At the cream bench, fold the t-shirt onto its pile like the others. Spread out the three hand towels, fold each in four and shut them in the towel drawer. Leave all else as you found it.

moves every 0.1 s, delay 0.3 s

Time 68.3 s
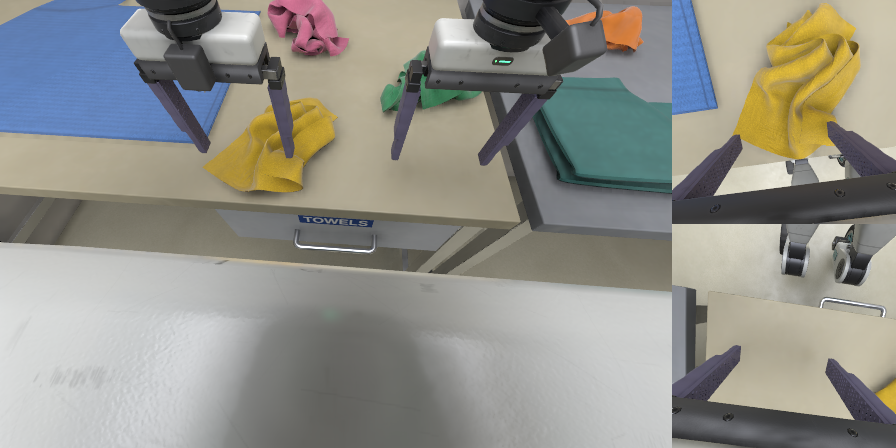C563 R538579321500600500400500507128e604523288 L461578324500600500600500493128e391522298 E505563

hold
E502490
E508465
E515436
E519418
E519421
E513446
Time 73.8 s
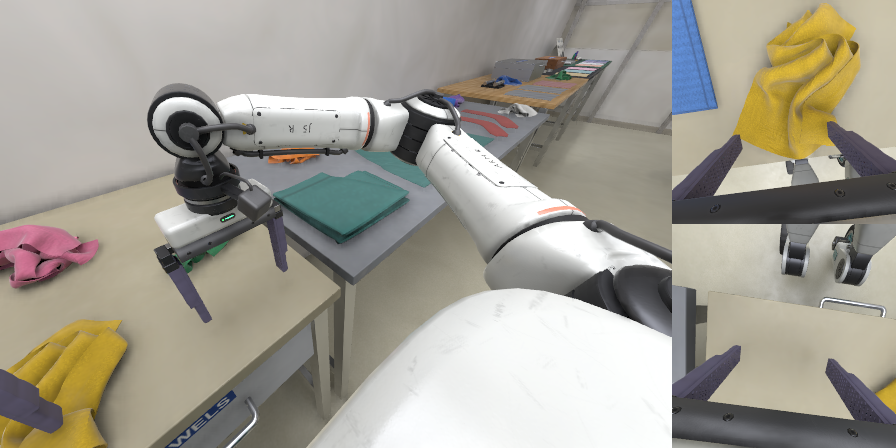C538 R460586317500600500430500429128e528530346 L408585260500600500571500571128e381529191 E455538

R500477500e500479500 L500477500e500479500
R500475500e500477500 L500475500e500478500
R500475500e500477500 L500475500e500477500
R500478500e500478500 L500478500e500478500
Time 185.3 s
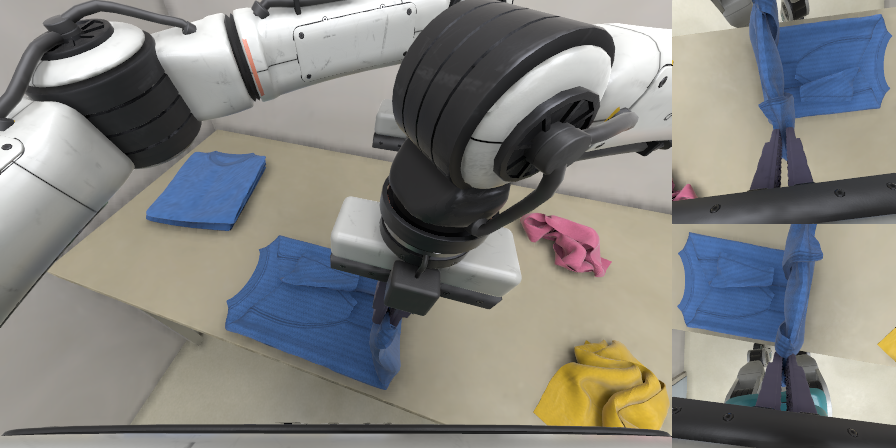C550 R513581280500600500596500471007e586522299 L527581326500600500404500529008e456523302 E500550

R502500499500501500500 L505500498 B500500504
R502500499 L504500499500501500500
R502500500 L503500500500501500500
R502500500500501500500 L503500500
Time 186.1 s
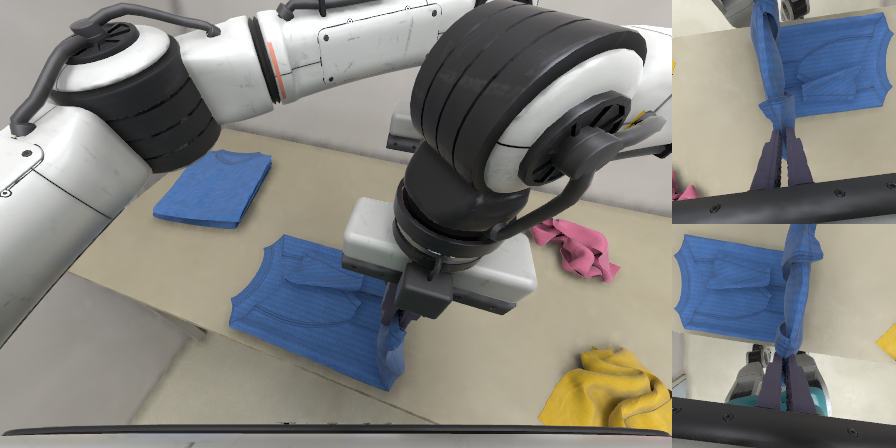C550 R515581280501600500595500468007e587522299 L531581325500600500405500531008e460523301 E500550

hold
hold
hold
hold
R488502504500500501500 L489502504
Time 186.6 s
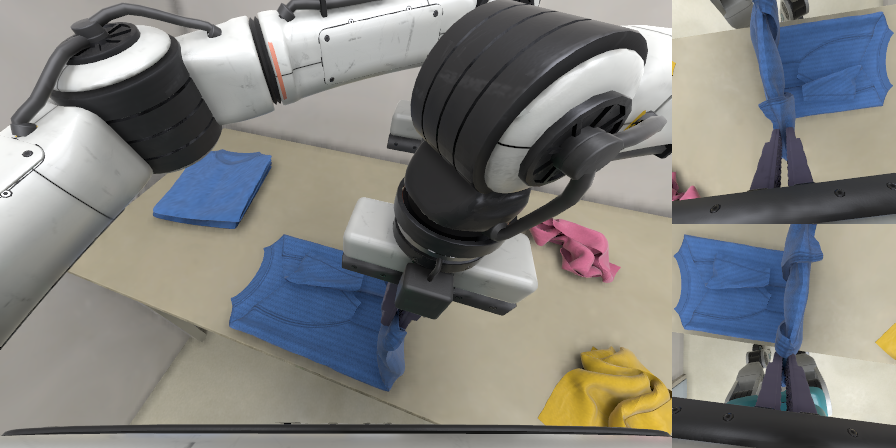C550 R515581280501600500595500468007e587522299 L531581325500600500405500532008e460523301 E500550

R476504509500501502500 L477504508500501500500
R471505511 L472505510
R472506510501501502500 L474506510
R474507509 L475507509
R475508510501501502500 L475508509500501500500
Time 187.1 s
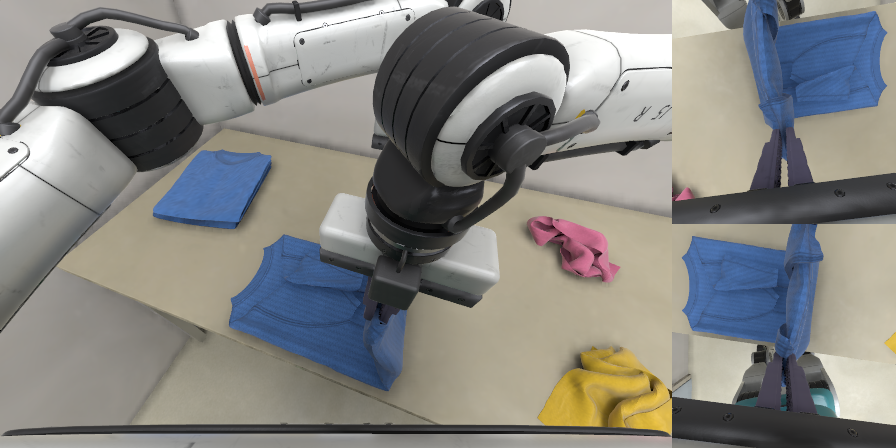C550 R506583283499600500594501467007e580522301 L522583328500600500406500533008e453525303 E500550

R474509510501501502500 L475509509
R474510509501500503500 L475510509e479501502
R476511509501500503500 L476511509e479502501
R477511509 L477511508
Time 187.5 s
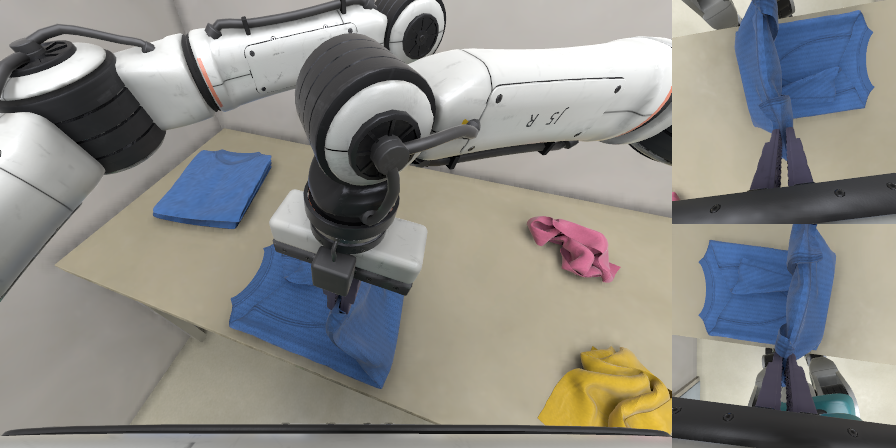C550 R494587288496600501594504466007e571524304 L510587332500600500406500534008e442527305 E500550

R476513509501500502500 L477514508
R476516508501500502500 L476516509
R477517508501500502500 L477517508
R478517509501500502500 L477517507
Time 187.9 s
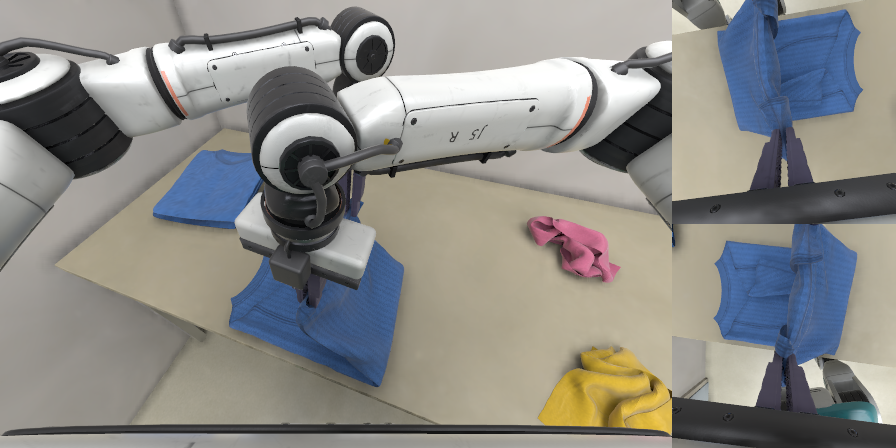C550 R483593292493600502594507466007e562527305 L500593336500600500406500534008e432530305 E500550

R478517508501500502500 L478518508
R479518508501500502500 L479518508
R479519508501500503500 L479519507500501500500
R480519508502500503500 L479519508
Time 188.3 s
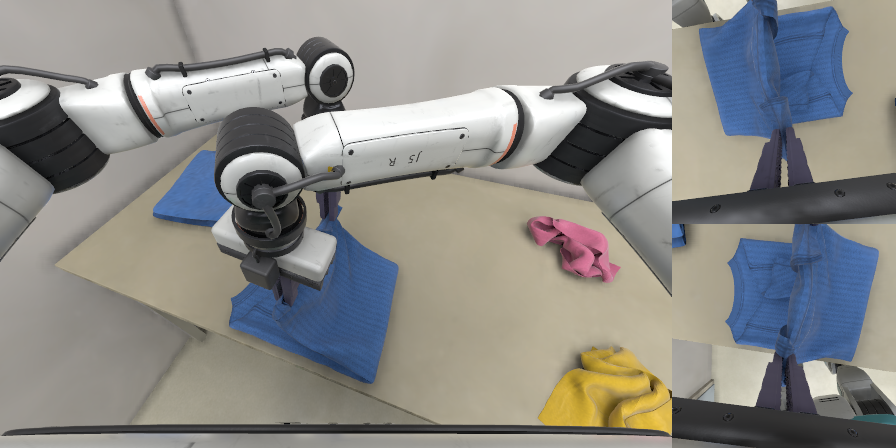C550 R475599295492600503594509466007e554532306 L491599339500600500406500534008e424534305 E500550

R480519507502500503500 L480520508500500499500
R481520507501500504500 L481520507e486507496
R482521507501500504500 L481521507499500499500e486507495
R482522506502500503500 L482521507499500499500
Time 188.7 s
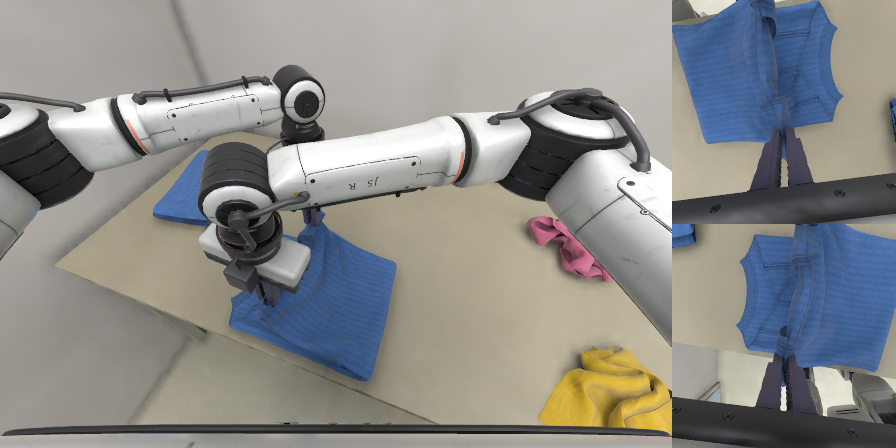C550 R464609298487599505593513466007e548537306 L480609343501600500406501534008e417539303 E500550

R483523506502500503500 L484523506500500498500
R484523506501500503500 L484523506
R486523506501500504500 L486524505500500499500
R487525505501500504500 L487525505499500498500
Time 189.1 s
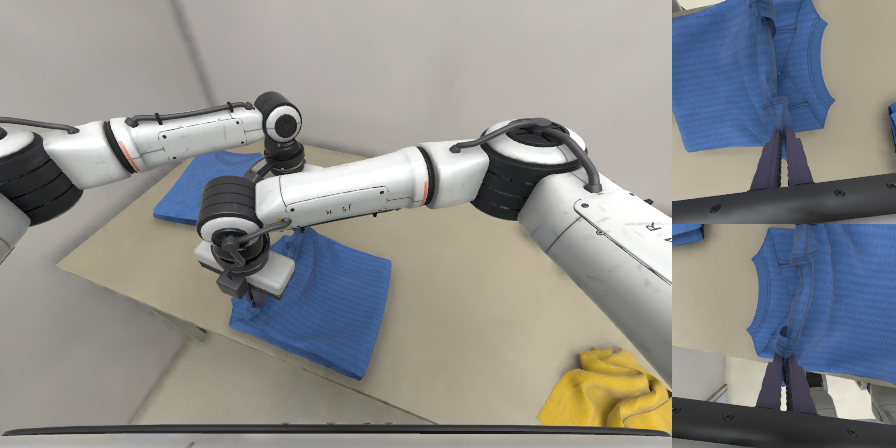C550 R457620301483598506592518466007e543543304 L473620346503600499406504534008e412544301 E500550

R488526505501500503500 L488526505499500498500
R489524504502500503500 L489524504
R493514502 L493515502500500499500
hold
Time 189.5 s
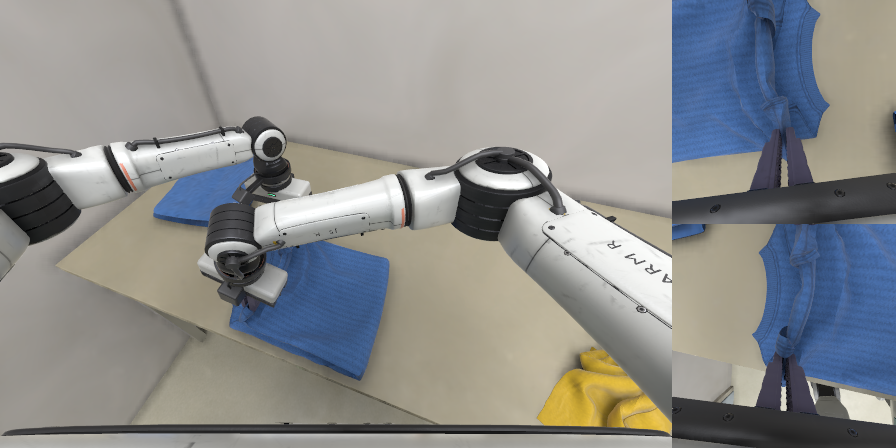C550 R451631303478597507592523467007e539550303 L467631348506600497406506534008e409550299 E500550

R500500500
hold
hold
hold
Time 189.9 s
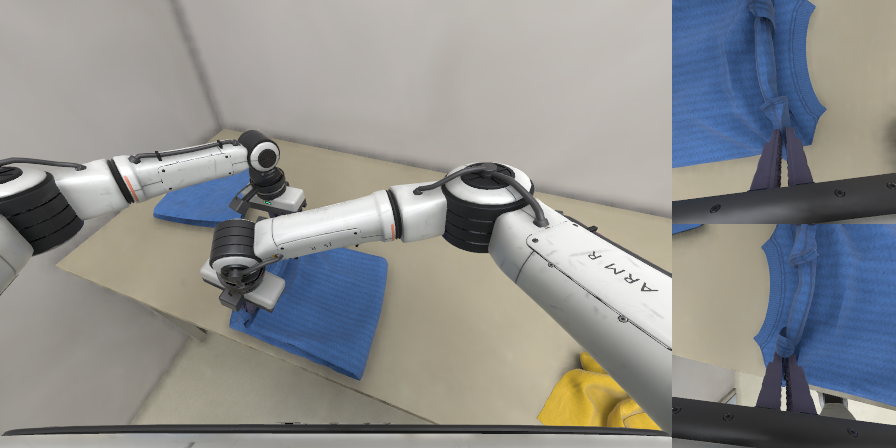C550 R450634304477597509591524467007e538553302 L466634348506600497406507534008e408552299 E500550

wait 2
R500501500 L500502500
R500508500500500501500 L500509500
R500515500 L500516500500500500507
R500512501501500502500 L500513501
R499505501501500502509 L499505501501500501510
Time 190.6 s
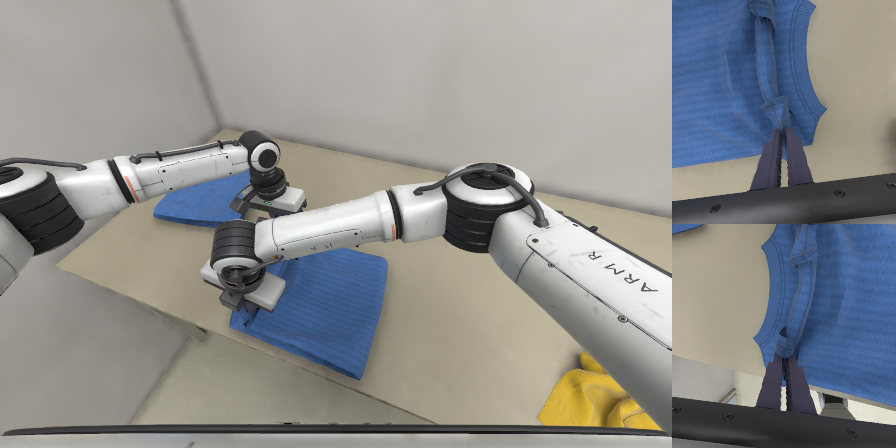C550 R450636304477597508591525467007e539554302 L466636348506600497406507534008e409553299 E500550

R499501500 L499501500501500501507
R498500501500500502518 L498501501500500501510
R496500501501500502500 L496500501500500501500
R496500502501500502523 L496500501500500501515
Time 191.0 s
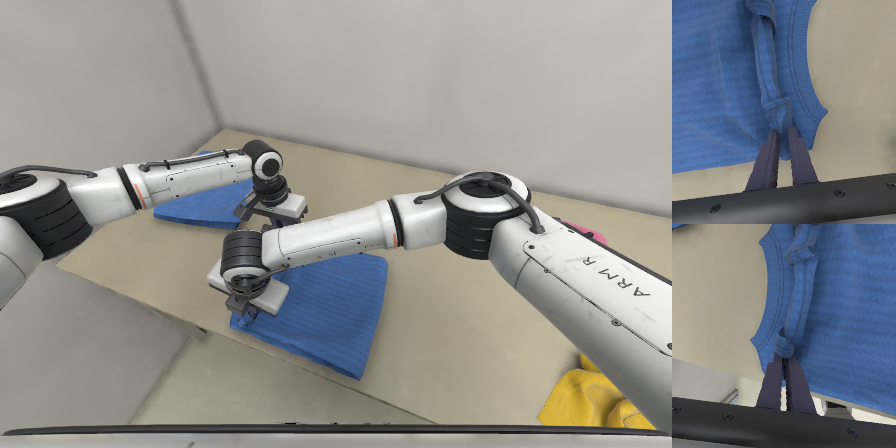C550 R449638304475596509590527467007e539556302 L465639349505600498406506534018e409554299 E500550

R494499502 L494500502e499497501
R494499503500500502504 L493500503501500501504e498496501
R491498503501500504500 L491499504501500502500e497495500
R488497504502500505500 L488498504501500503500e498497500
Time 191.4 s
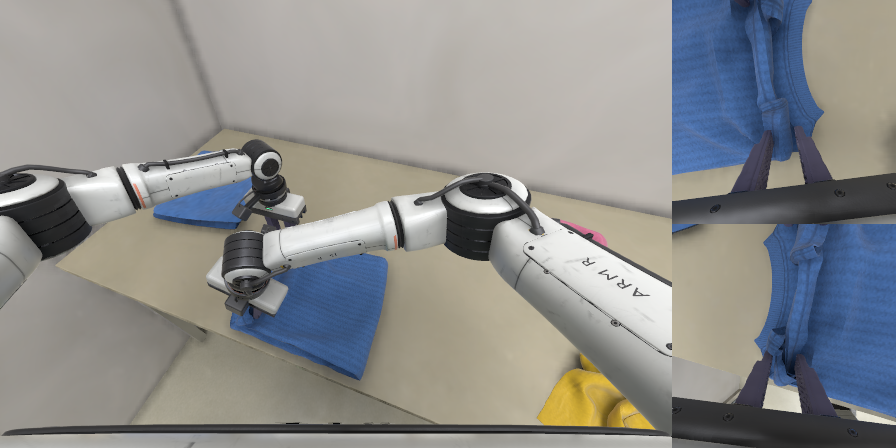C550 R447638305472596510590530467034e539556302 L464638349504600498406505534033e409553299 E500550

R485495505503500506500 L485496505502500504500e497496500
R484492506503500507500 L484493506502500504500
R490487503502500506500 L490487504501500503500
R498481501501500503503 L497481502500500502503
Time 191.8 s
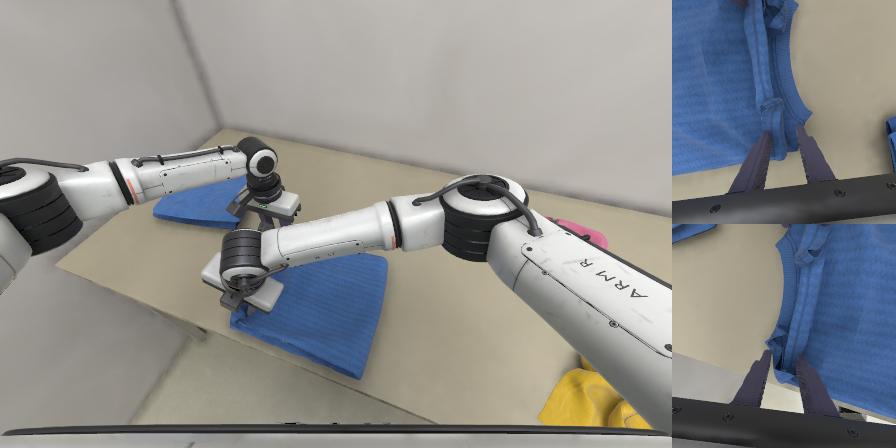C550 R441636307464592513587538468038e539557301 L458637351499600501406499534037e408551299 E500550

R502476500 L500476500
R503473498 L500474500
R506478498499500498500 L501478499
R509485497498500495500 L503484499
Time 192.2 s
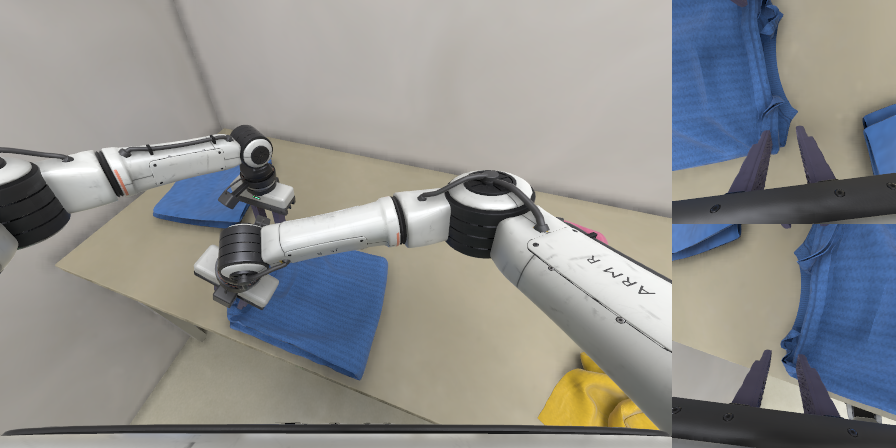C550 R440628307460591515585542469038e541554302 L456629352497600501406496534040e406547299 E500550

R513489495497500493500e498486502 L506487498500500499500
R517489493497500493500e503484503 L510488496
R523490491498500493500 L513489495499500499500
R528491490498500493500 L517490494
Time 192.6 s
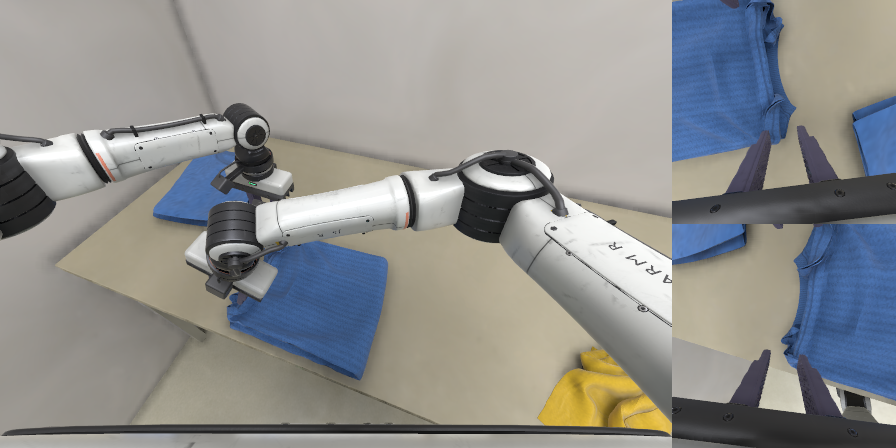C550 R444620306466593512588536468041e541548304 L457621352497600501406497534040e405544299 E500550

R532492489497500493500 L519490493
R536493487497500493500 L521491492500500499500e509494504
R540494485497500493500 L524493491e512495505
R544496484497500493500 L527495490e514496505
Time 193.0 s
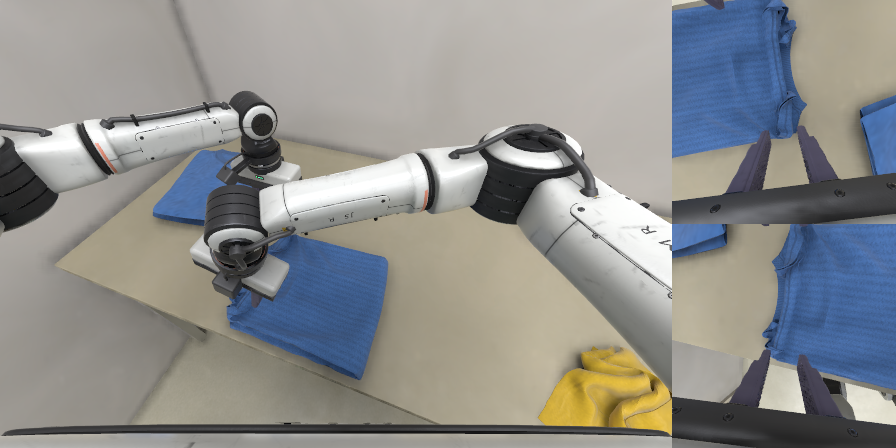C550 R456616301476597509591526467041e547542305 L464616349498600501406498534040e408542300 E500550

R548497483497500493500 L530497489499500499500
R547498483497500493500 L528498490
R529499488498500495500 L517499494
R509500496
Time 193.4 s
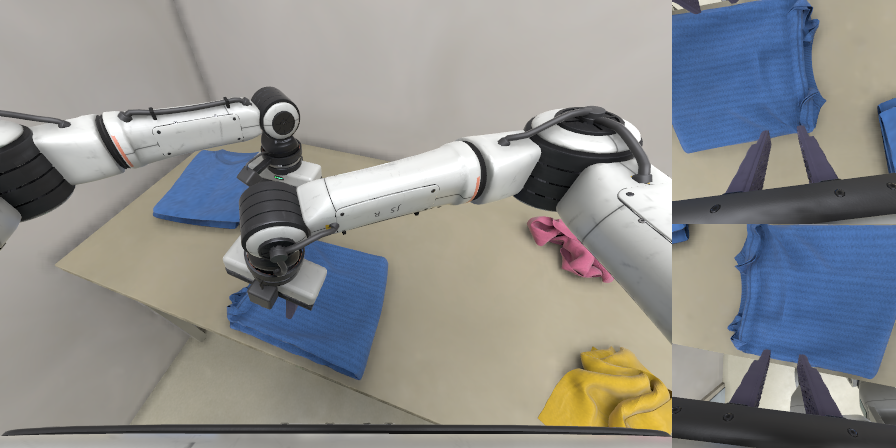C550 R476614294486599505593515466041e558539306 L476614345499600500406499535040e414540302 E500550

hold
hold
R510502497 L518501494501500500503
R519503493500500500504 L536503487502500501505
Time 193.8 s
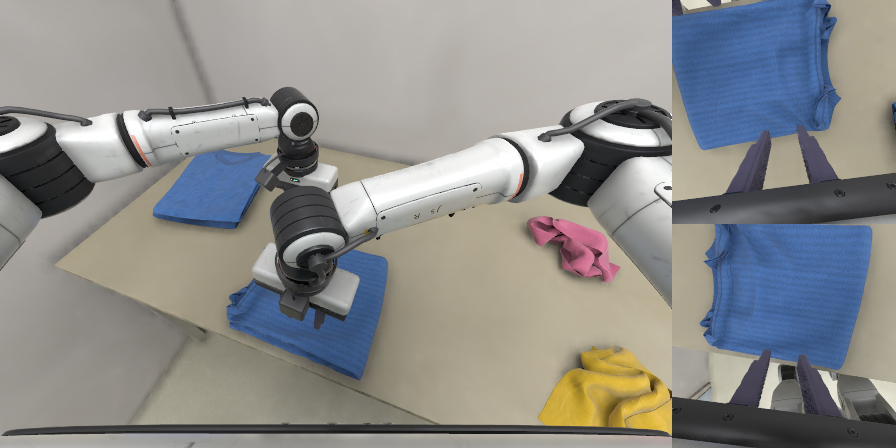C550 R483613292490599504593511466041e563538306 L480614343500600500406500534040e417541303 E500550

R523506491 L542506486
R522508492500500501507 L539508487501500501507
R520510492 L536510488502500501500e530502502
R520512492500500500504 L535511488502500501500
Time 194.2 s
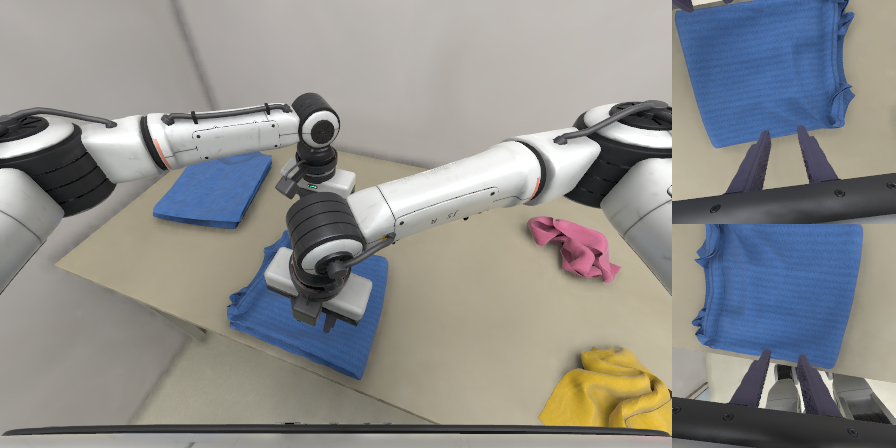C550 R490615289490599504593511466041e569539305 L493615339499600502406498534045e426542305 E500550

R520514493500500500500 L533513488502500501500
R519514494 L532515489502500501500
R518517493500500501500 L531518490503500502500
R517522493 L529521490504500504503
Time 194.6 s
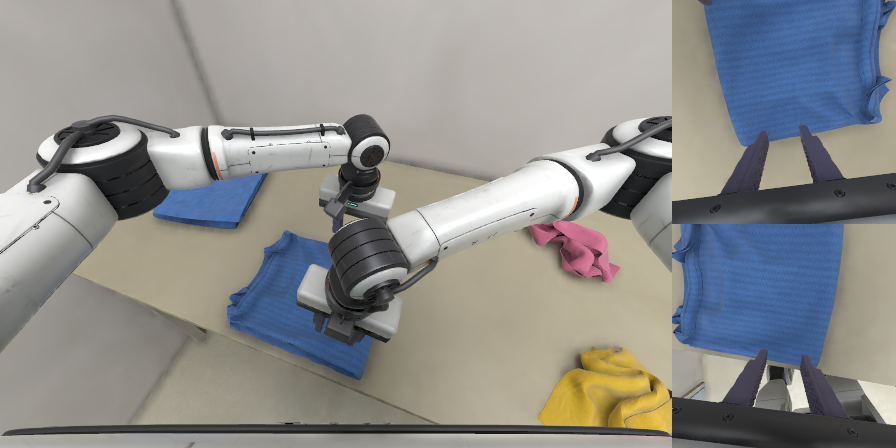C550 R499620286489599504593512466050e578542303 L508620333497600504406495534047e440544305 E500550

R516526494501500501500e514512493 L528526490504500504500
R514527494 L525527492504500504500
R509517496 L514517495
R503506499 L504505498
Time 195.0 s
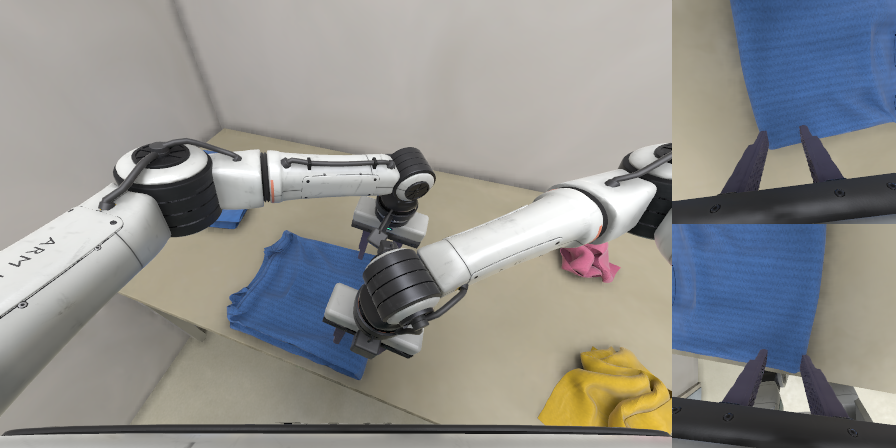C550 R507631283487599505593514466050e586547300 L523631328490599509407488534050e457549302 E500550

hold
hold
hold
hold
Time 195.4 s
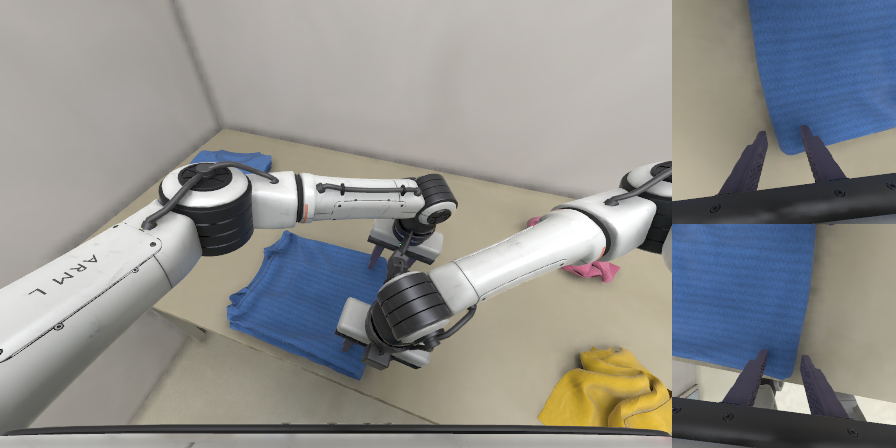C550 R509634282487599505593514466050e588549299 L525634328489599511407486533050e462552300 E500550

hold
R500506500 L498507501
R500513500 L496514502
R499514500 L496514502
R499512500 L498511500
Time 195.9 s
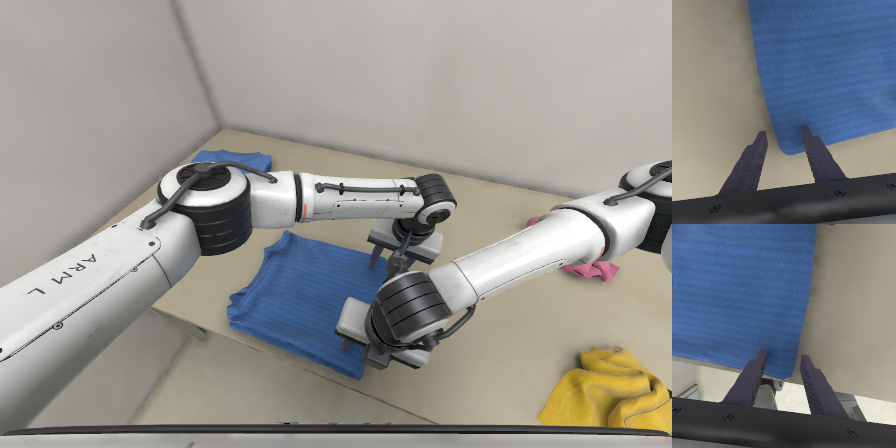C550 R509635282487599505593514466050e588550299 L525634328489599511407486534050e462552300 E500550

R500510500 L500510500
R500508500 L500508500
R500507500 L500507500
R500505500 L500505500
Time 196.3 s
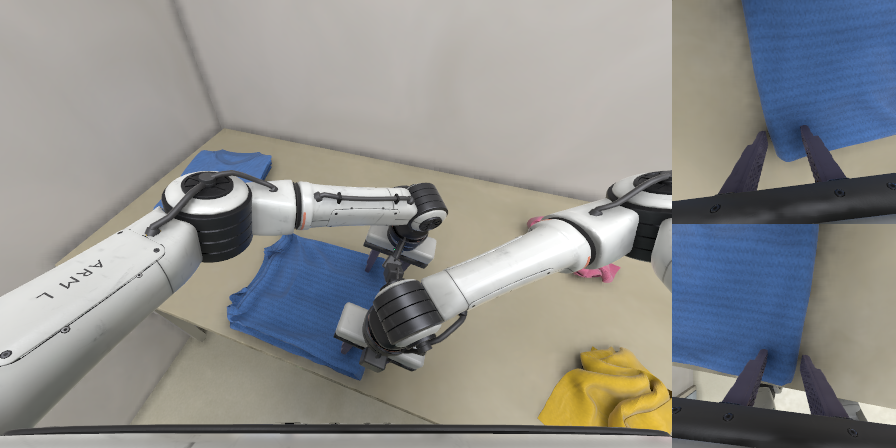C550 R509640282487599505593514466050e587554298 L524640328489599511407486533050e462555299 E500550

R501503500 L500503500
hold
hold
R500503501500500500493 L499503500500500500493
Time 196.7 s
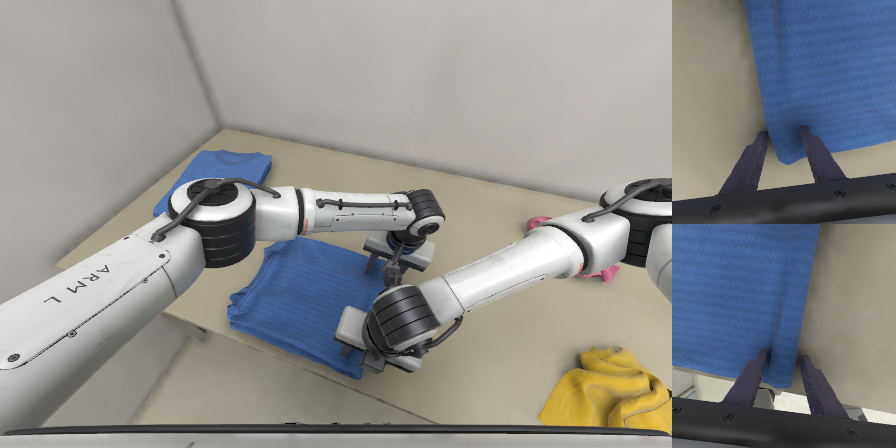C550 R508643282487599505593514466050e587555298 L524642328489599511407486533050e462556299 E500550

R498503501500500500486 L498503501500500500485
R498503502 L497503501
R497503502500500500479 L496503501500500500481
R498503501 L497502501
R499503500499500499490 L497503501500500500490
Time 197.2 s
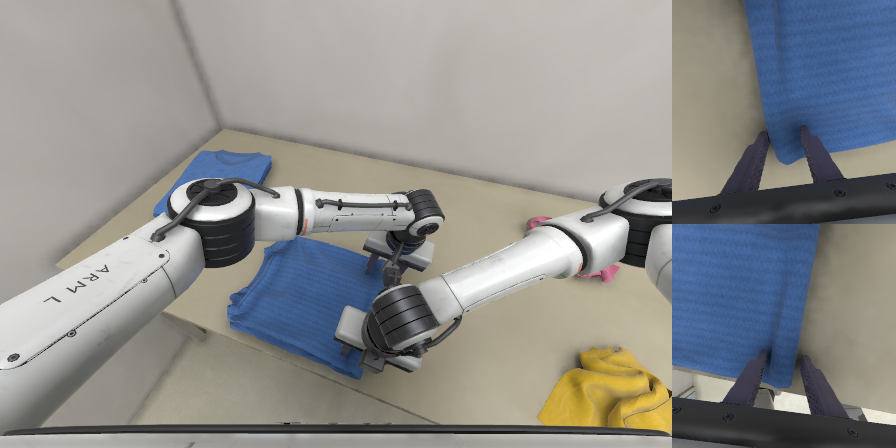C550 R508643283486599505593515466036e587555298 L523642329489599511407486533036e462556299 E500550

R499503501499500499490 L497503501
R499504501500500500490 L497504501500500500490e498499501
R498503501500500500490 L497504501499500500490e498498501
R498504501499500499492 L497504501499500500492
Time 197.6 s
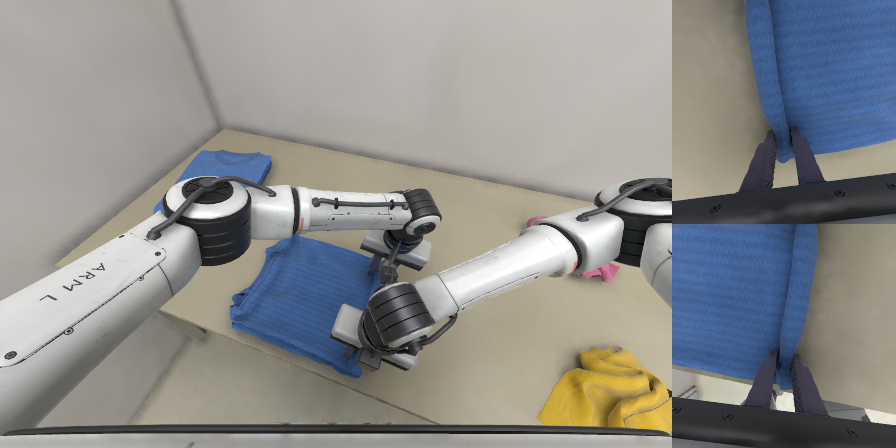C550 R507642283487599505593514466021e586555299 L522642329489599512407486533022e461556300 E500550

R497504502e494499503 L497504501
R498504502500500500495e495498502 L497505501500500499494
R498504501500500500495e497501501 L496505502500500499494
R498505501500500500495 L496505502500500500495
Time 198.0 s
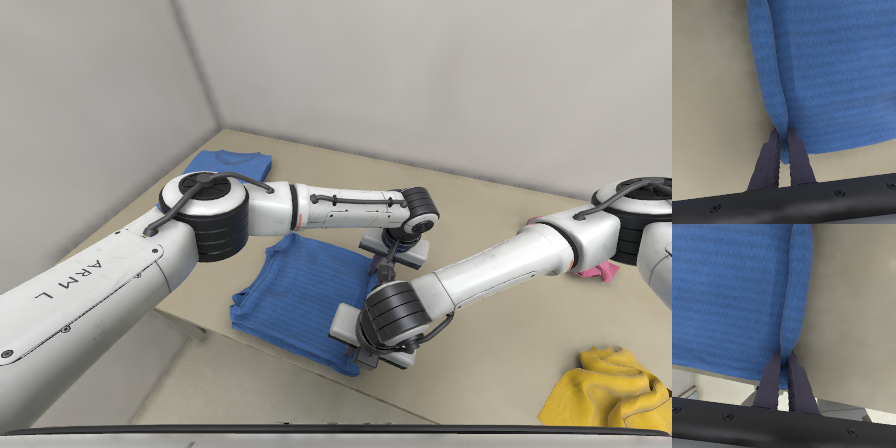C550 R506642283487599505593514466011e584554300 L521642329489599511407486533012e460555300 E500550

R498505501500500500495 L497504502500500500495
L498505502500500500495
hold
R500505501
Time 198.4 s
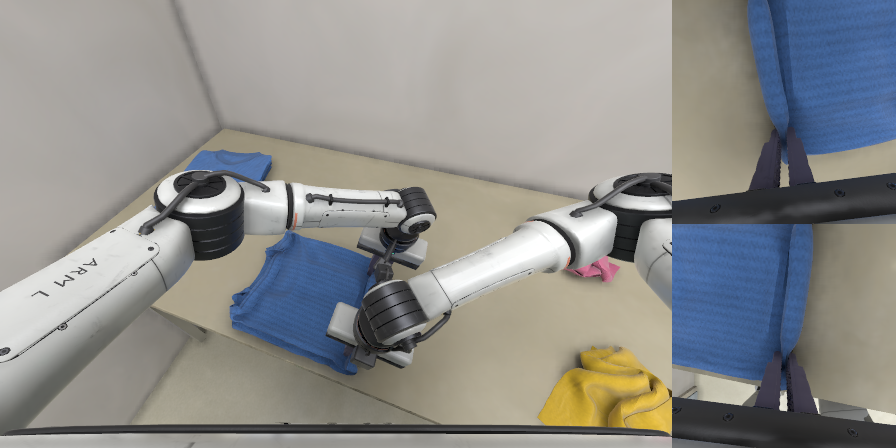C550 R505642284486599505593515466008e583554300 L521642330490599512407486534009e459555301 E500550

hold
L498504501
R499497501498500498500 L497497502498500499500
R497487502498500496500 L495488503497500497500
R495481503498500495500 L495481503497500496500
R495478502499500496500 L495478502497500497500
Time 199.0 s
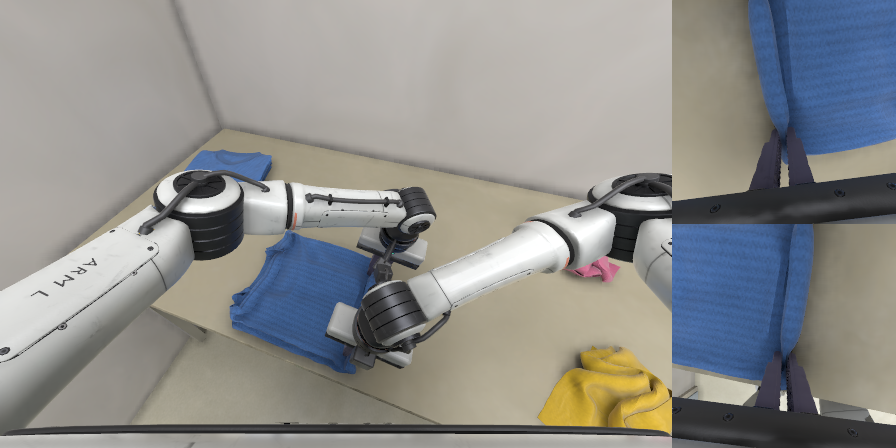C550 R505641284487599505593514466008e583554300 L521641330490599511407486534009e458554301 E500550

R495478501499500497500 L496478501497499498500
R495478501498500497500 L496478501497499498500
R495478502499500497500 L495479502497500498500
R494479502499500497500e489483505 L494478503497500498500
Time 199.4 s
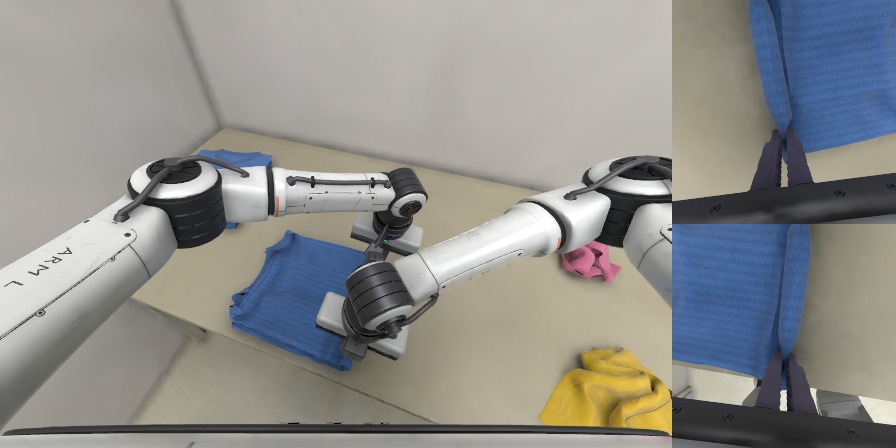C550 R502632284493600503594507466008e578548303 L518632330495600506406493534008e451550303 E500550

R494479502499500497500 L495479502497500497500e488489503
R494479502499500497500 L495479502497500498500e490487502
R496486501499500498500 L496486501498500499500
R499496500499500499500
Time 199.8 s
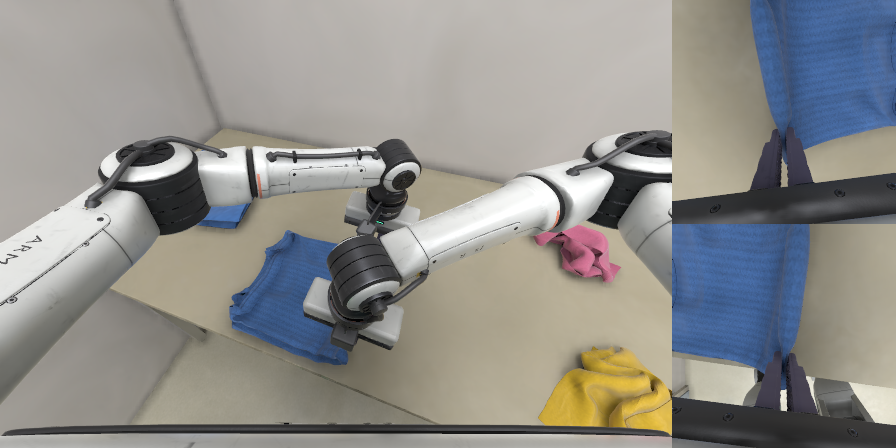C550 R500623285497600501594503466008e573541305 L516623331498600502406497534008e446545305 E500550

R500500500 L500500500
hold
hold
hold
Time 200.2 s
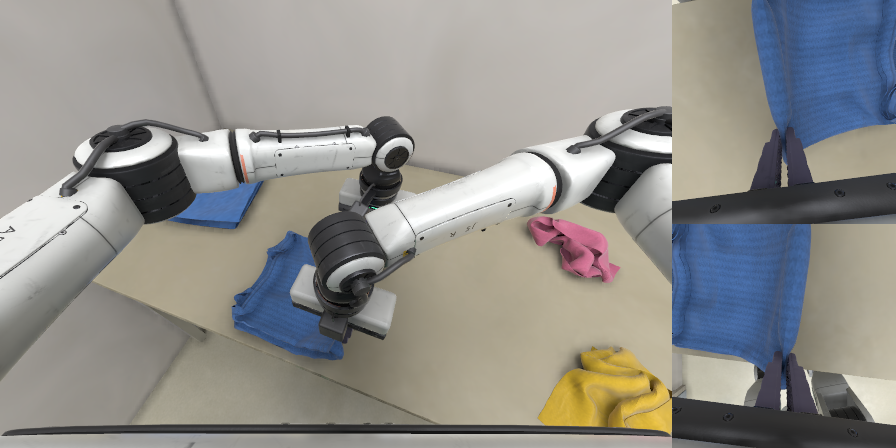C550 R499619285500600500594500466008e571539305 L515619331500600500406500534008e445544305 E500550

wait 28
R494487502 L495487502
R489474505 L490473504
R487469505 L488468504
R487469504 L489469504
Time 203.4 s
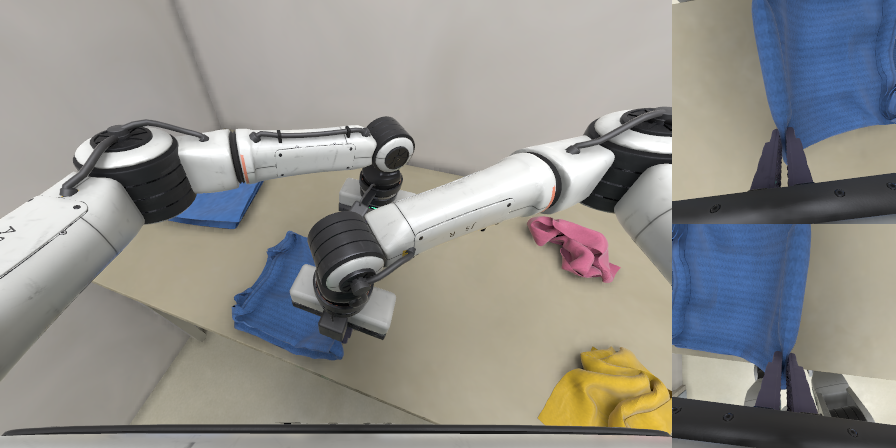C550 R498616286500600500594500466008e570538305 L514617332500600500406499534008e444543305 E500550

R488469505 L490470505
R489469504 L489470504
R489469504 L489468504
R489469505500499500500 L490468504500499500500e493481499
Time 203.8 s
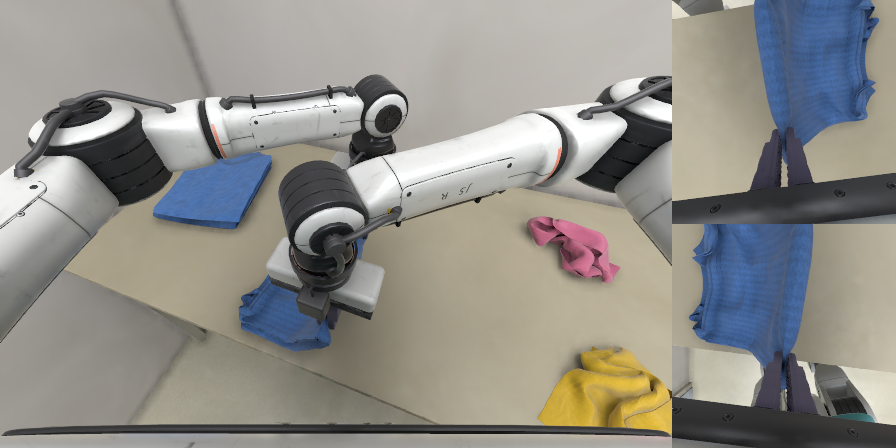C550 R492602288500600500594500466008e565531306 L509603334500600500406500534008e439536306 E500550

R489469505 L490469505e495481499
R490468505500499500500 L490469506499499500500e496482498
R491469505500498500500 L490468506499498500500e495484497
R493469505500498500500 L489468506500498500500
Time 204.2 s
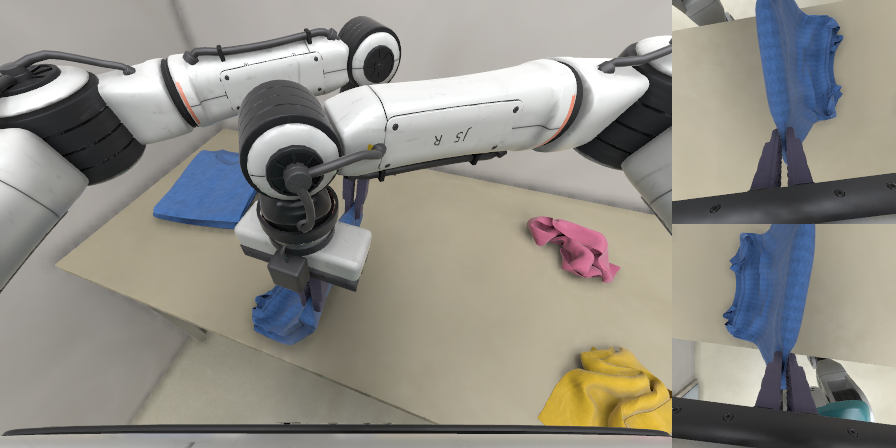C550 R487589290500600500594500467008e561524305 L504589336500600500406500533008e436529305 E500550

R497470504500496499500 L489470507500496500500
R500471503500494499500 L489471507500493499500
R504471504500491498500 L488471508500490498500
R508470504500488498500e503476492 L487470509500488498500
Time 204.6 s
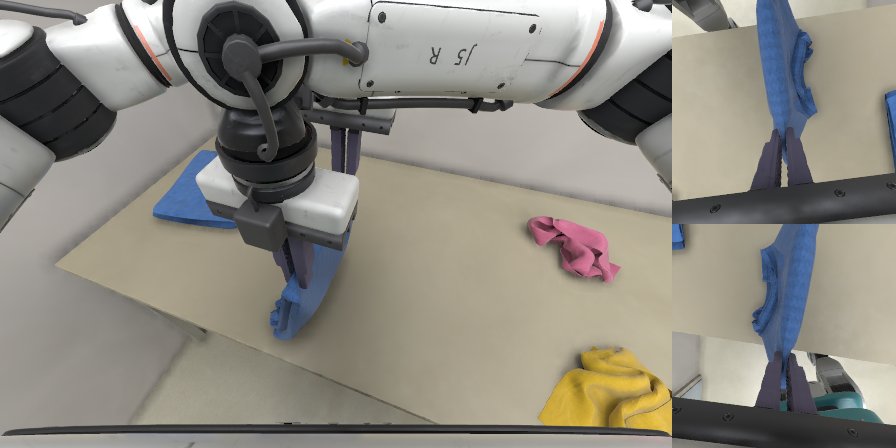C550 R485574292500600500596500471008e558517304 L499574339500600500404500529008e434522304 E500550

R510472504499486498500e507470489 L487472509500487498500
R512475505499486497500e508474489 L488475508500487498500
R512481506500487497500e507479490 L489480507500487498500
R512486506501487497500e507482491 L489486506500486498500
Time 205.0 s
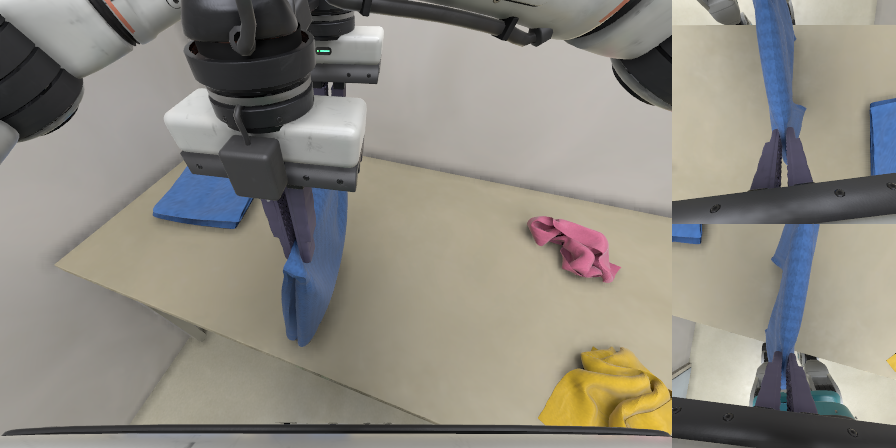C550 R488560294503600499599497490008e559507300 L493560343504600500401504510008e431516303 E500550

R512488506501487497500e507484491 L489489505500486498500
R512490506501487497500e508486491 L490491503501487498500
R513492506501487497500e508491494 L490492502501487497500
R514492507501487497500e509491494 L490492502501487497500
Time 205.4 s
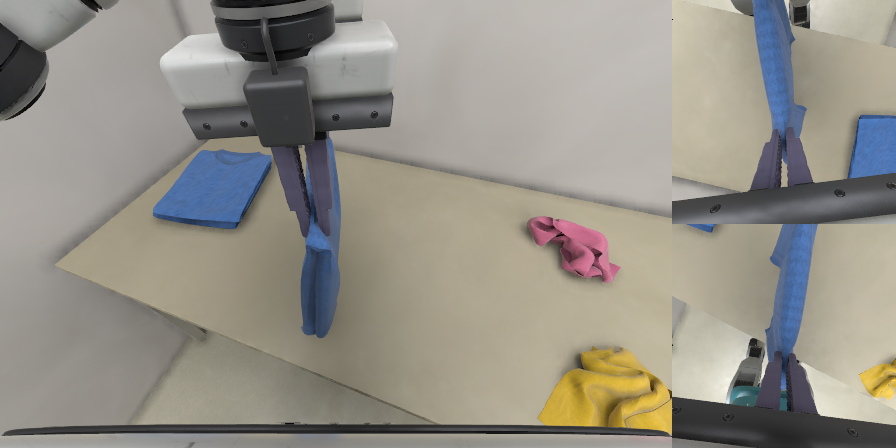C550 R494554297508600502599492510008e562499296 L488554345507600501401507489008e428513302 E500550

R514493507501487497500e510489492 L490492502501487497500
R515493507501487497500e510488490 L491493501501487497500
R515494508501487497500e510489490 L492494501501487497500
R514495508501487497500e509493494 L492495501501487498500
